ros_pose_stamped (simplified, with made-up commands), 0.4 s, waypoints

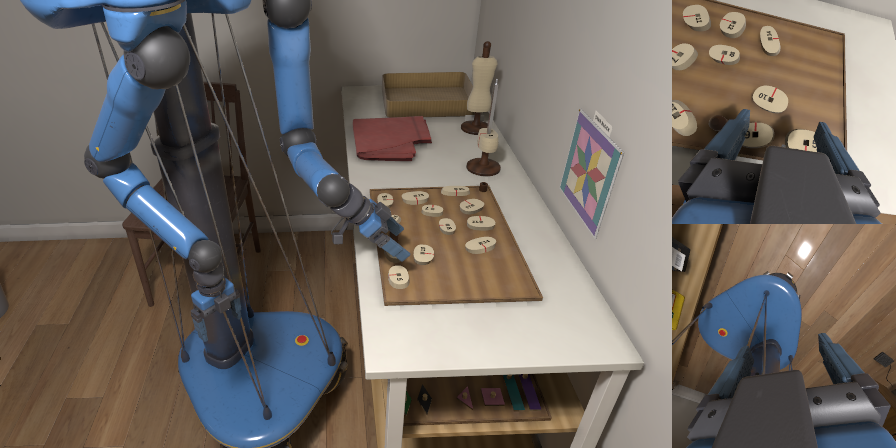R 92 -216 692, 0 0 -100, -27 -96 0, 94. L 454 77 882, 61 37 -70, 52 -85 0, 93. Base. Camera 835 -899 1683, -40 71 -58, 88 48 -3
right_pose: {position: {x: 0.0919, y: -0.2160, z: 0.6918}, orientation: {x: -0.991, y: 0.135, z: 0.000, w: 0.000}}
right_gripper: {position: 0.0940}
left_pose: {position: {x: 0.4542, y: 0.0770, z: 0.8822}, orientation: {x: -0.888, y: -0.250, z: -0.372, w: 0.104}}
left_gripper: {position: 0.0931}
base: {forward: 0.0000, left: 0.0000, turn_left: 0.000}

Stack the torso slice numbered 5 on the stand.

right_pose: {position: {x: 0.0915, y: -0.2156, z: 0.6921}, orientation: {x: -0.992, y: 0.127, z: 0.001, w: 0.000}}
left_pose: {position: {x: 0.4540, y: 0.0194, z: 0.8738}, orientation: {x: -0.891, y: -0.245, z: -0.369, w: 0.103}}
base: {forward: 0.0000, left: 0.0001, turn_left: 0.000}
